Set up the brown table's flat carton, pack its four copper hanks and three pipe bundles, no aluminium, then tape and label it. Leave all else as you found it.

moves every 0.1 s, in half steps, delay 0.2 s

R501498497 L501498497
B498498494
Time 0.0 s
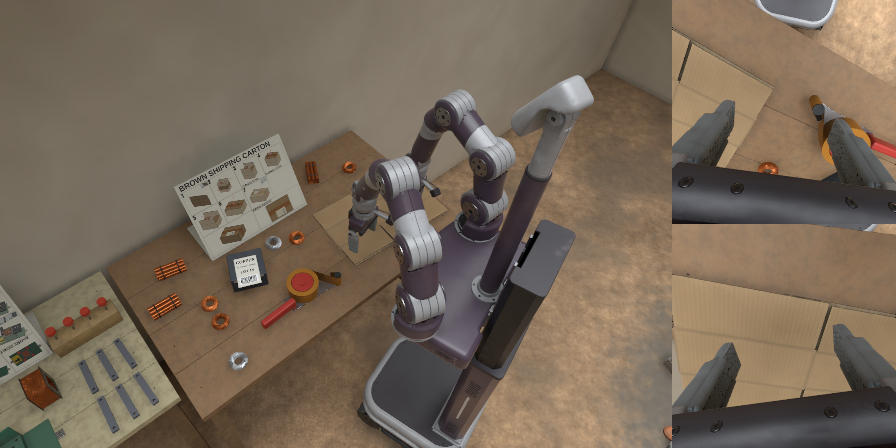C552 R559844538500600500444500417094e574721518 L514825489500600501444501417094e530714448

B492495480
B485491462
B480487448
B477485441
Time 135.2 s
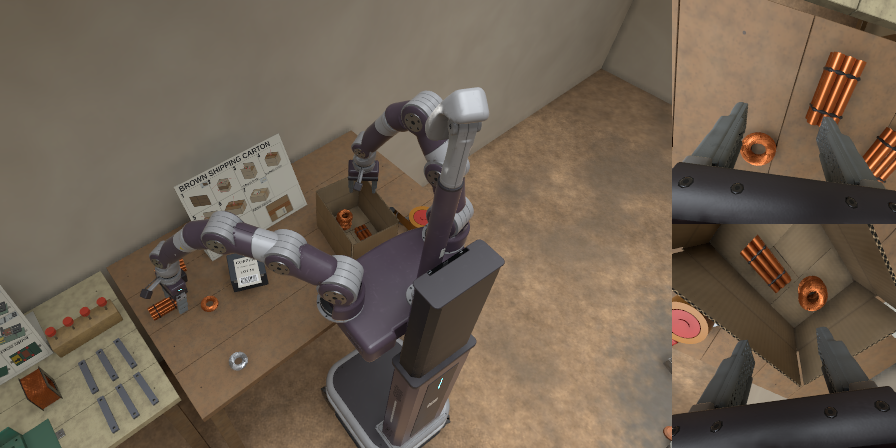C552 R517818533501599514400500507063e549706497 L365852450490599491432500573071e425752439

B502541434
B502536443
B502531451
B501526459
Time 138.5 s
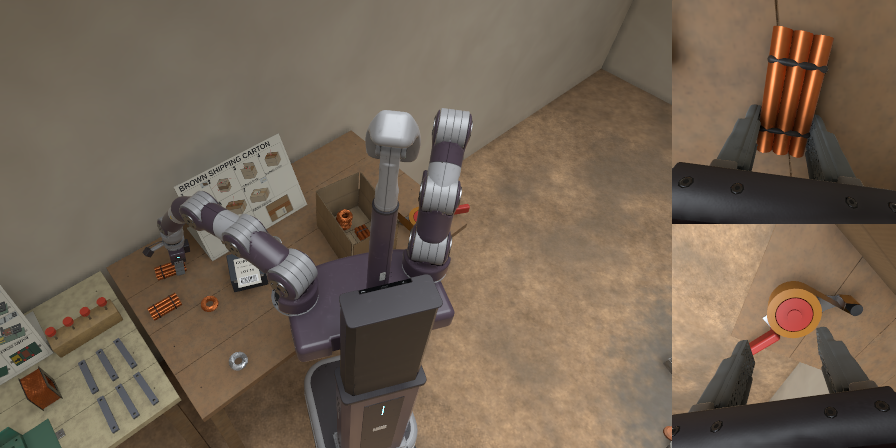C552 R576825527503599514402500522063e565708484 L354873493487599494459500591046e402768469

L502428499
L502454499
hold
hold
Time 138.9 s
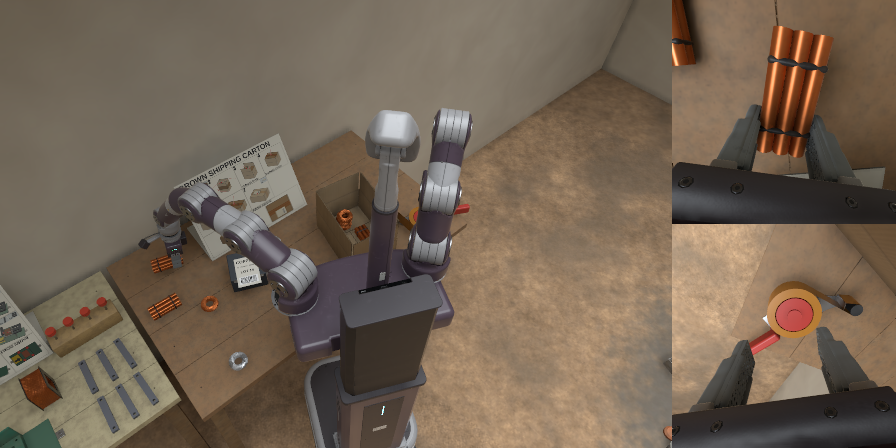C552 R576825527503599514402500521063e565708484 L354862493487599495459500591046e404757468

L500496500
L508490498501498502500
L546464491501478502500
L587438486503458501500
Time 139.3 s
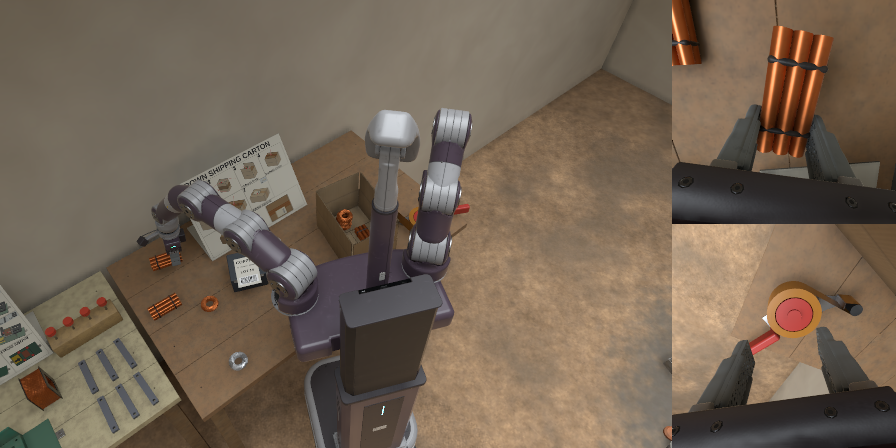C552 R575825528503599514402500521063e565708484 L354859494488599494459500591046e404756468

L610428489503450498500
L615430495505450497500
L616438504505452497500
L617446513503454498500
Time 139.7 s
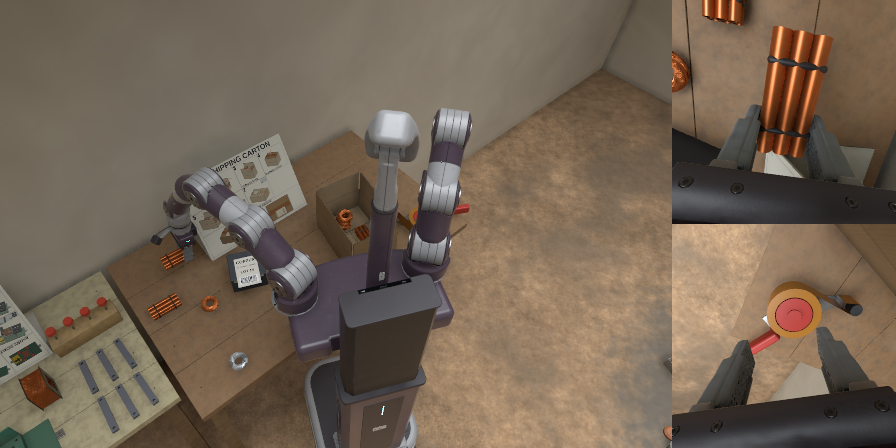C552 R576825527503599514402500521063e565708484 L368849492488599494438497578046e412741467

L619452521502458496500
L619458525504460495500
R502498499 L623464527505462497500
L622468530505462497500
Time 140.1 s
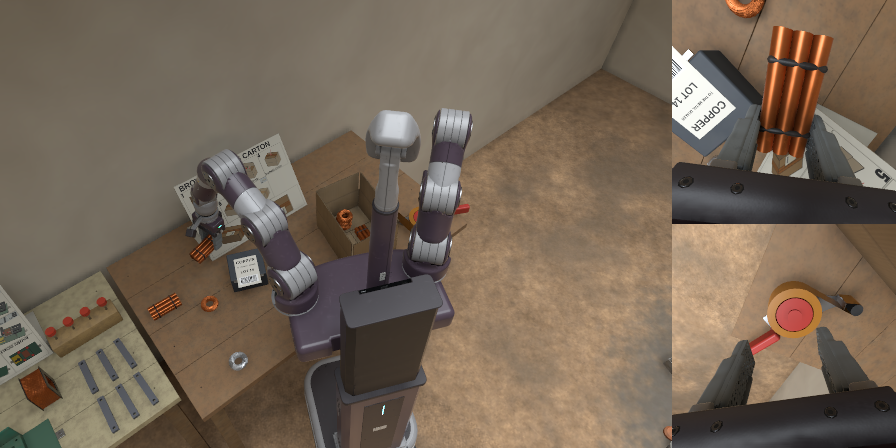C552 R576825527503599514402500521063e565708484 L393838495491599495415495553046e427726467

L622470530505462497500
L622470530505462497500
L621468528505462497500
L621466528505462497500
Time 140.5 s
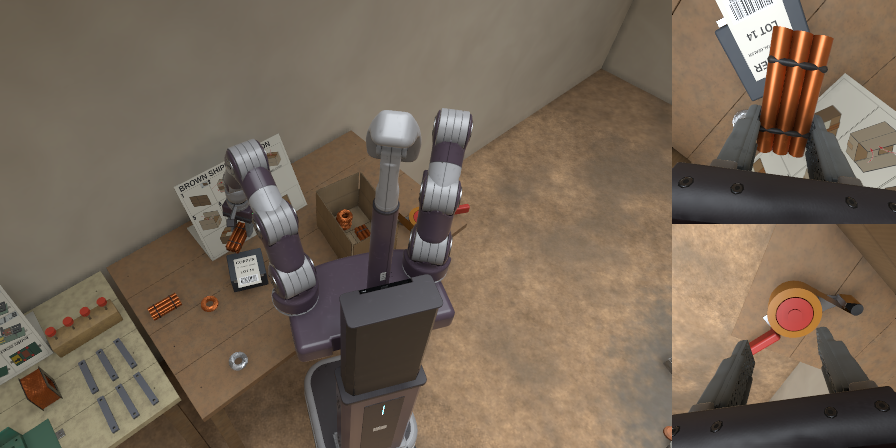C552 R576825528503599514402500521063e565708484 L419831502493600497404494526046e443718468

L620462527505462497500
L620460527505462497500
L618460528505464497500
L618460531505464497500
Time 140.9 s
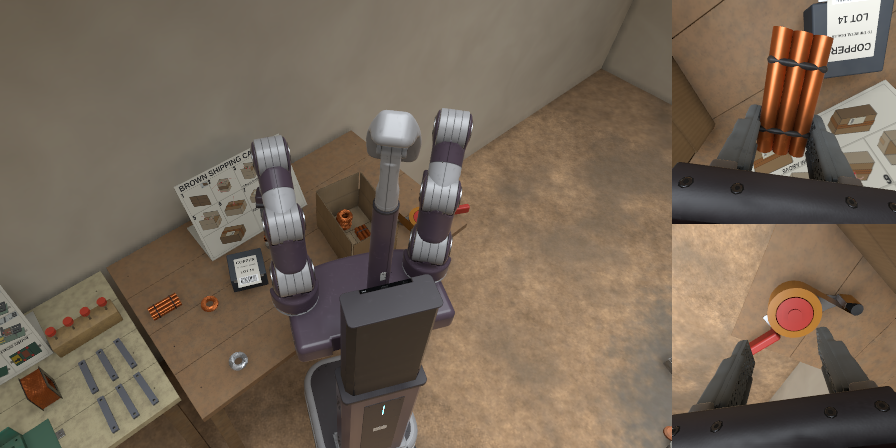C552 R576825528503599514402500521063e565708484 L445824509494600499400494498046e458714467

L619464532505462497500
L620474531505462497500
L622486530505470497500
L622498530502480496500
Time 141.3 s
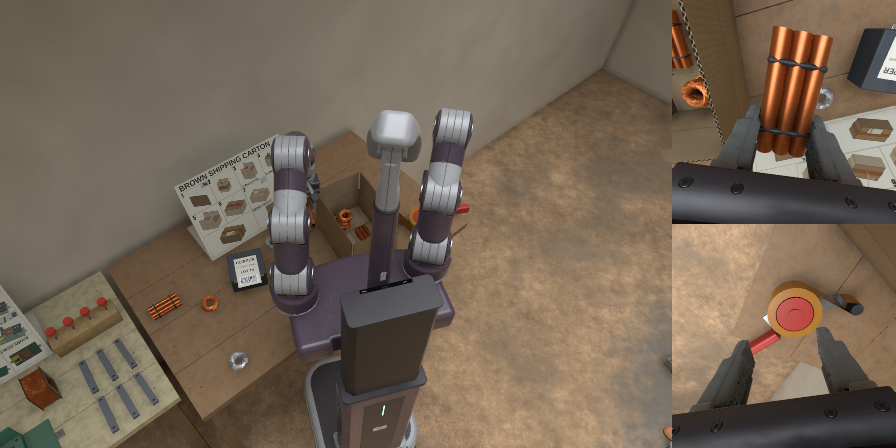C552 R576825528503599514402500521063e565708484 L467817515495600502404495474046e469712465

L624512529501490497500
L615528525
L567562512499500498500
L517596497496500500500
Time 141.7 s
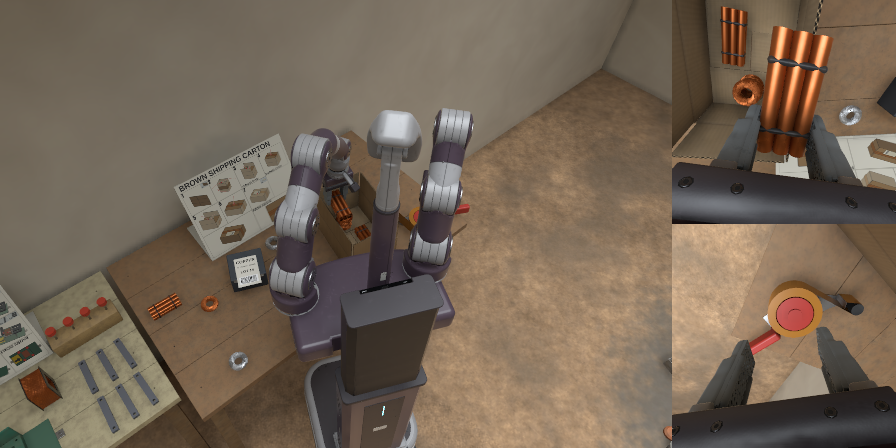C552 R576825528503599514402500521063e565708484 L496816523495600503411497455046e482716470

L489614490494500501500
L485616490494500501500
L487608489496500500500
L487604489497500499500
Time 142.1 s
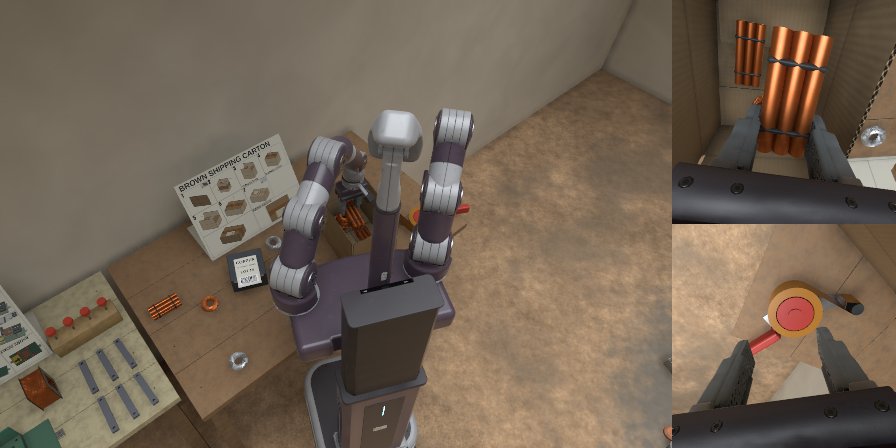C552 R576825528503599514402500521063e565708484 L504834525494600499411494455046e489728480

L487596489
L487590489500500500500
L490576492
L494558494
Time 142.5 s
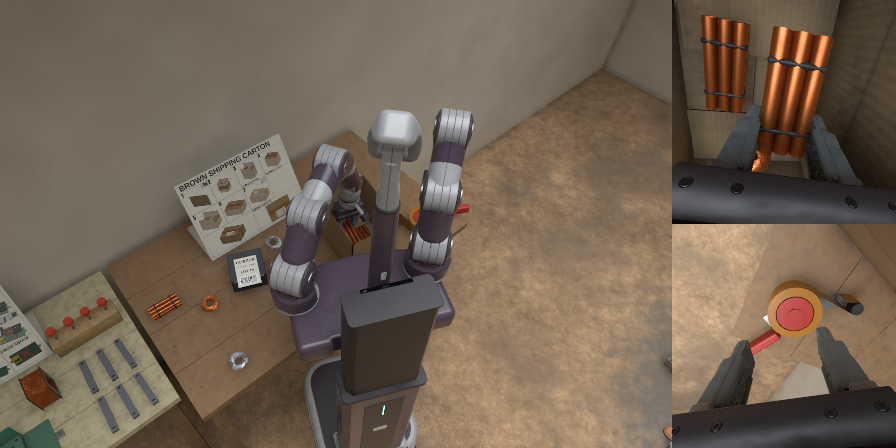C552 R576825528503599514402500521063e565708484 L502855524494600496411493455046e491743489

L497532495
L498508497
L497500499501500502490
hold
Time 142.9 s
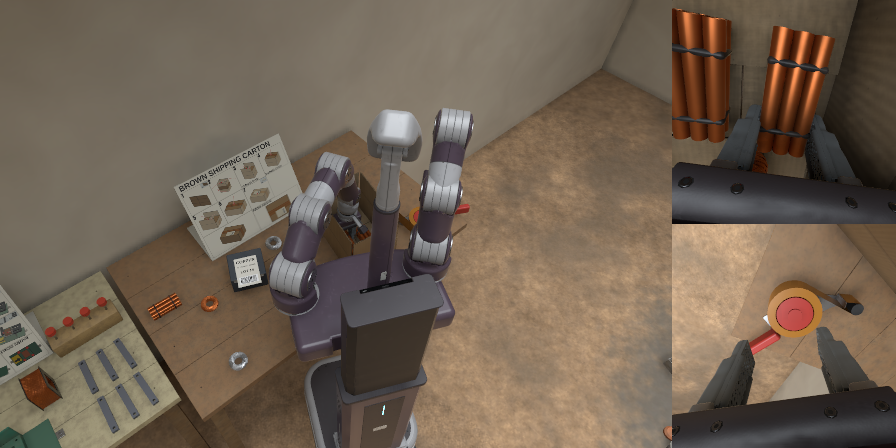C552 R576825528503599514402500521063e565708484 L500870523494600496411493455045e492753492

hold
hold
hold
L499496498500500500500
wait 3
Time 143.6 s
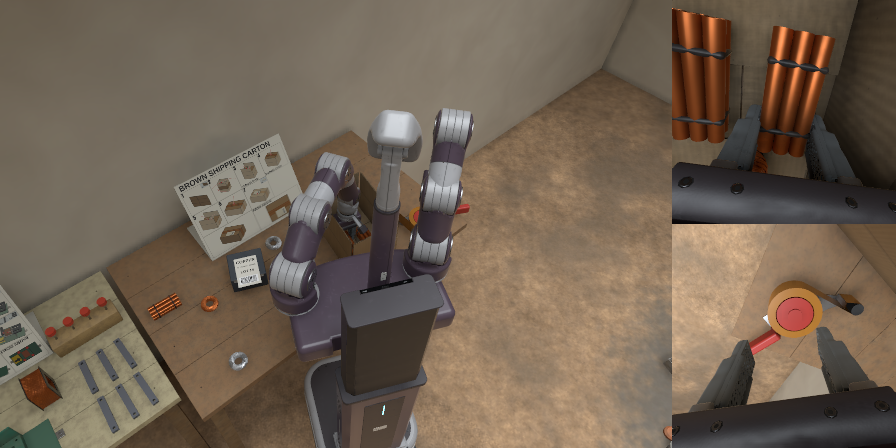C552 R576825528503599514402500521063e565708484 L500870523494600496411493455046e492753493

L499498498500500500510
L499498498500500500509
hold
hold
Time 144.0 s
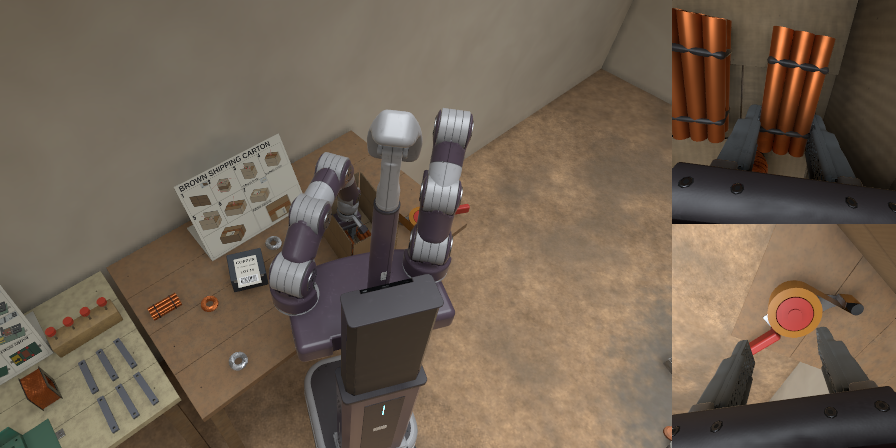C552 R576825528503599514402500521063e565708484 L500870523494600496411492455047e492753493

hold
L499476498502500499500
L502442499
L506410503
L512392505
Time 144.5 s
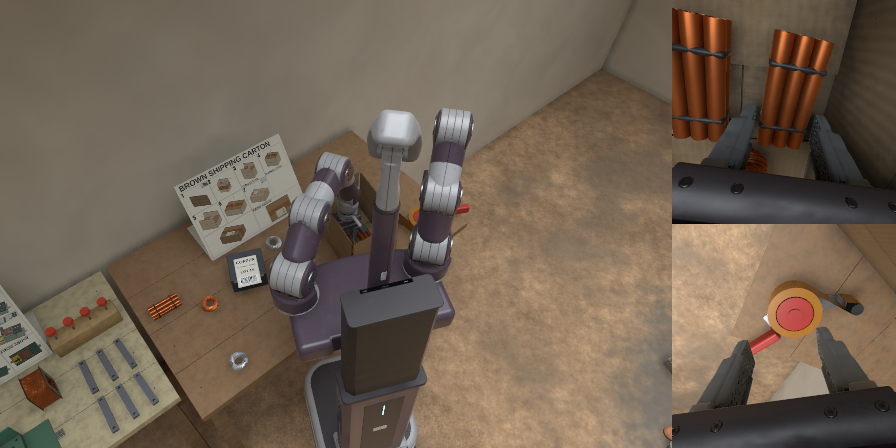C552 R576825528503599514402500521063e565708484 L500870523494600496411492455055e492752492

L515380505502500499500
L514374508504500500500
L512374509506500499500
L511372507508500498500
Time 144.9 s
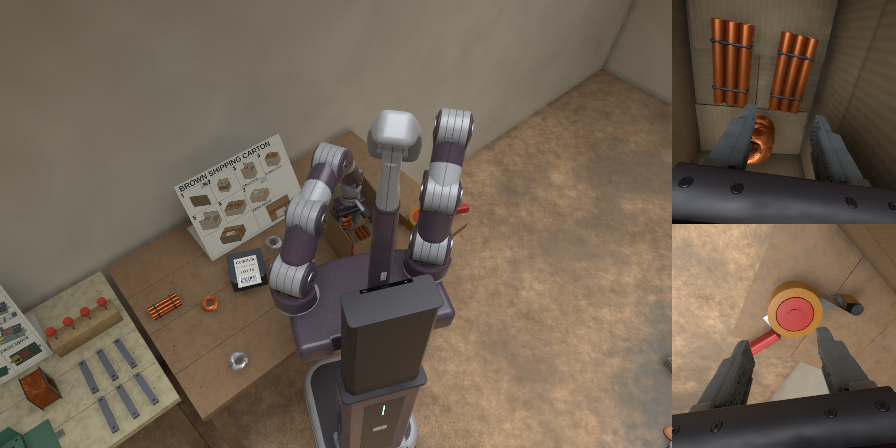C552 R576825528503599514402500521063e565708484 L503847524495600498411494455055e490736485

L474402487505490497500
L421440465501478497500
L387472450499470498500
L381490447500466500500
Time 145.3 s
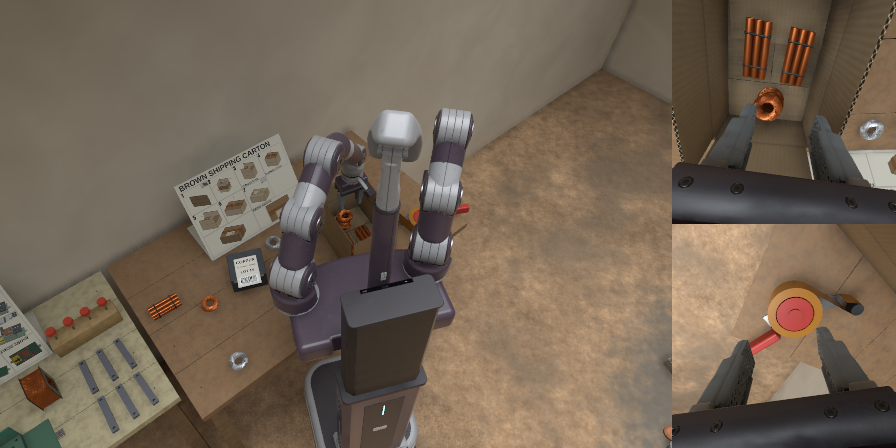C552 R576825528503599514402500521063e565708484 L503822524496600504412498452055e486720473

L381504444498466501500
L384516445498468501503
L384528445498468501500
L385536447498468501503
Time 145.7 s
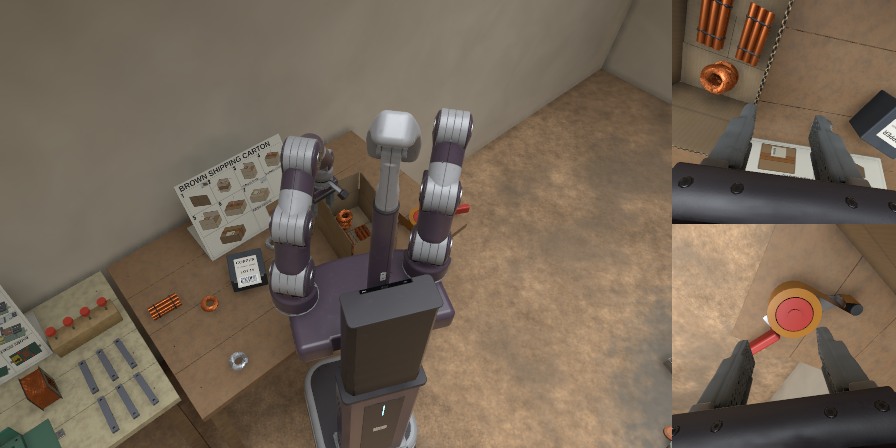C552 R576825528503599514402500521063e565708484 L478819514497600503426500433055e473712465

L385538447498468501500
L387538446498468501500
L387538446498468501500
L387536446501468502504
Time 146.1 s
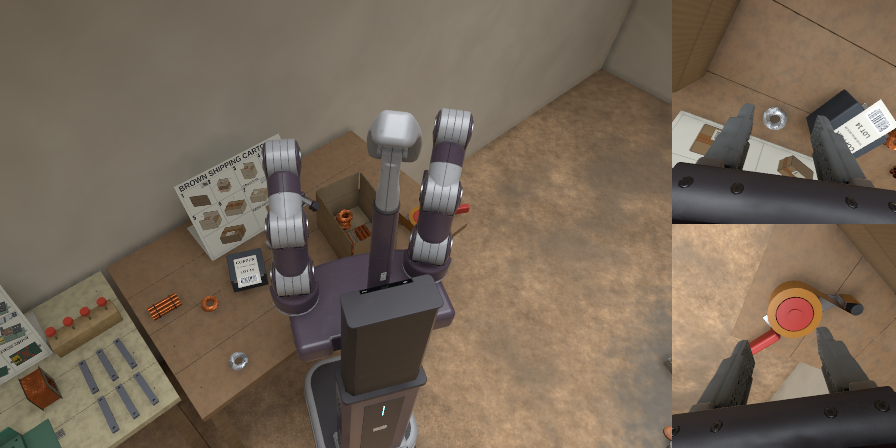C552 R576825528503599514402500521063e565708484 L454826503498600502443500418059e461713463

L386534444499468503500
L384530445498466501500
L385528447498466501500
L384530445499466503504
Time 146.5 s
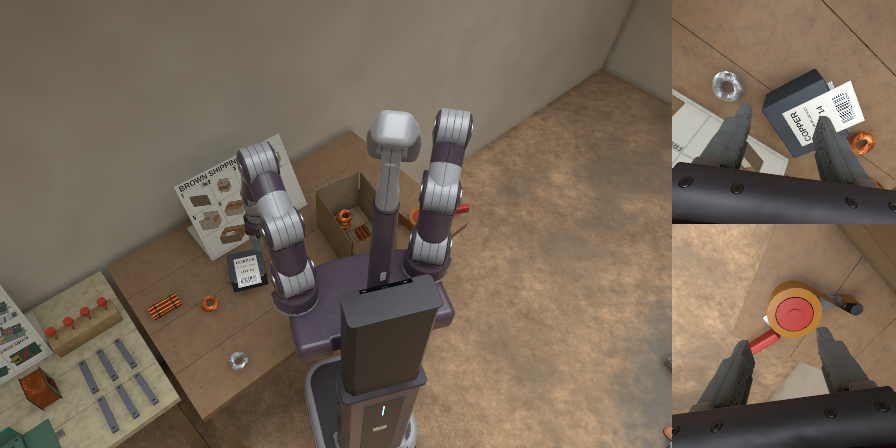C552 R576825528503599514402500521063e565708484 L430835492499600501464501407063e446716462

L385532447499466503500
L385532447499466503500
L387534446498466501500
L387538446498466501504
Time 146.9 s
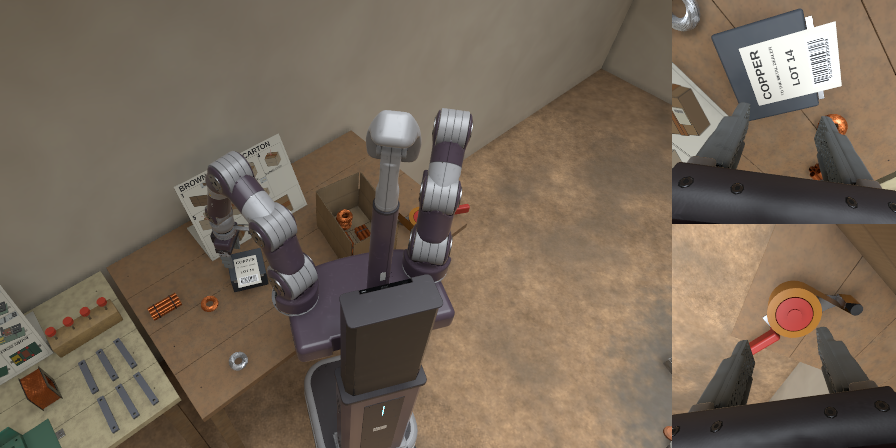C552 R576825528503599514402500521063e565708484 L406841481500600501488501401067e429722459

L388538448499466503500
L386538449499466503500
L388538448498468501500
L385536447498468501500
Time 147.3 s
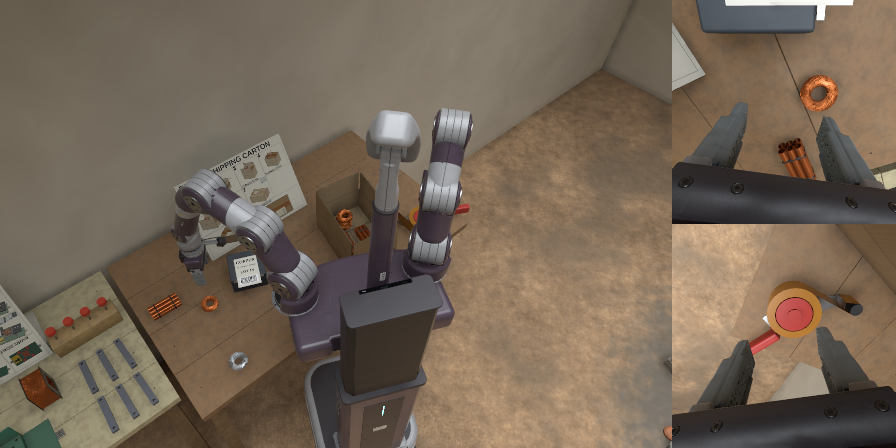C552 R576825528503599514402500521063e565708484 L382849470500600501513501401071e413732453

L385534447499468503500
L385532447499466503500
L419522462499476503500
L466510481
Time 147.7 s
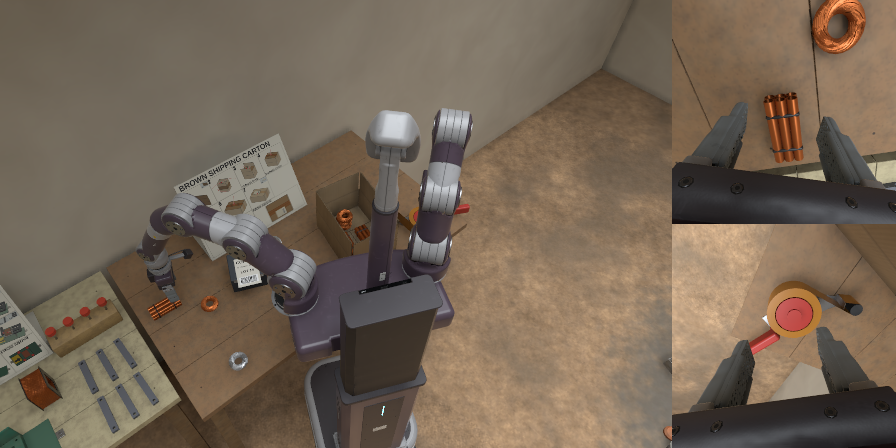C552 R576825528503599514402500521063e565708484 L357857459501600500536500407071e399747445

hold
hold
hold
hold
